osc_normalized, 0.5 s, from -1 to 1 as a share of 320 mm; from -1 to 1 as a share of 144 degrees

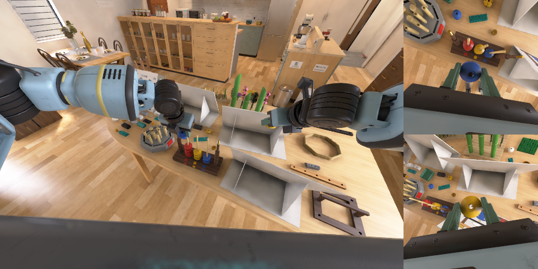R 492 -223 362, 66 10 -74, 14 -99 0, 43. L 501 102 284, 31 -6 -95, -25 -97 -2, 42. Base. Head 3 45. Camera 112 4 671, 70 4 -71, 5 -100 0

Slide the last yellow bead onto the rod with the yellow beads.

[0.000, 0.000, 0.000, 0.000, 0.000, 0.000, 0.40, 0.015, -0.253, -0.148, 0.022, 0.096, -0.031, 0.42, 0.000, 0.000, 0.000, 0.000, 0.000]
